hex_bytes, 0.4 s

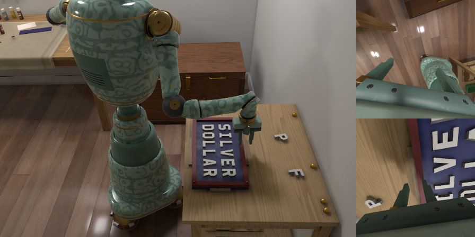R 242 997 989, 2 100 -2, -100 2 -3, 34. L -441 981 1786, 0 100 0, 85 0 -53, 110. Base. Camera 1055, -3 65 76, 100 5 0

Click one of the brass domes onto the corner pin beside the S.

62E5757FF91A9204BBB10800800800800800800000800800800
